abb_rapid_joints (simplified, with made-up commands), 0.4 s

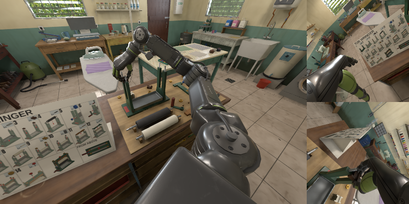R joints 87 59 -60 82 105 -82 -56, 540 -316 252, 28 -7 -96, 26 97 0, 23, tips 15 29 124, 21 67 126, 4 67 125, -13 61 122, -28 63 109. L joints 106 80 -56 119 101 -98 28, 352 326 344, 1 0 -100, -97 26 -1, 96, tips 15 12 123, 21 -106 124, 4 -106 125, -13 -107 122, -28 -104 102. Torso joints 433. Base. Head -47 42. Camera 80 -61 529, 51 -54 -67, -73 -69 0
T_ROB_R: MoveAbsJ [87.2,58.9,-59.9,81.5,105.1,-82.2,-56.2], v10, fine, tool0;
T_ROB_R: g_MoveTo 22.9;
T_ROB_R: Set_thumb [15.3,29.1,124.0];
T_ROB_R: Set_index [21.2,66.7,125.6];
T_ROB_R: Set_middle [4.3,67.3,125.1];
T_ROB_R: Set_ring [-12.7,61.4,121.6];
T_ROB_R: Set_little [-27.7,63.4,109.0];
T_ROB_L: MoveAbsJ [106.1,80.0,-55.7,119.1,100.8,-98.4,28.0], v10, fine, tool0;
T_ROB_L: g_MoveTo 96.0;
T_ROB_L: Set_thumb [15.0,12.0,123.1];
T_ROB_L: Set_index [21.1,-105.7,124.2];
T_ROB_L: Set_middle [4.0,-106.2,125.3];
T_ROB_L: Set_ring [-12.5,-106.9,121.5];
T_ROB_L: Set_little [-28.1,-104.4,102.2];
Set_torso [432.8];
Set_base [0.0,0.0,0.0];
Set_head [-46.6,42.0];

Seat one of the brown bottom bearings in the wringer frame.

T_ROB_R: MoveAbsJ [85.8,60.3,-59.7,84.2,104.2,-79.7,-56.0], v30, fine, tool0;
T_ROB_R: g_MoveTo 7.5;
T_ROB_R: Set_thumb [16.4,40.7,120.9];
T_ROB_R: Set_index [20.8,58.6,123.6];
T_ROB_R: Set_middle [4.4,63.3,123.9];
T_ROB_R: Set_ring [-12.7,62.2,121.6];
T_ROB_R: Set_little [-27.7,63.3,109.0];
Set_base [-0.1,-0.2,0.0];
Set_head [-46.5,42.0];
